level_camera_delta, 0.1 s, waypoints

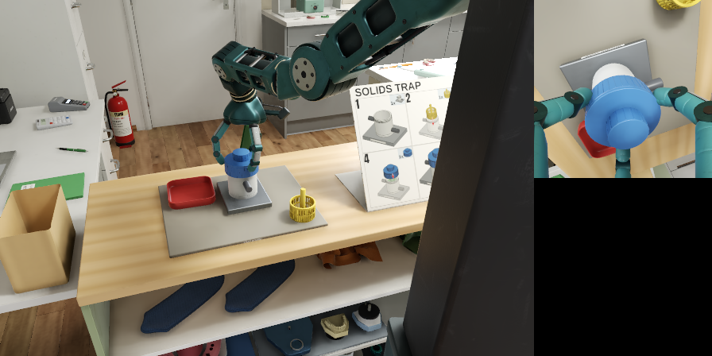R -69 469 899, -10 98 -20, -46 -22 -86, 76, tips 0 -46 152, 39 23 152, -41 24 152. Camera 1442, -1 50 87, 100 2 0

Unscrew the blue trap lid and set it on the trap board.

R501499501500485501486t500523495i474484491m528481491
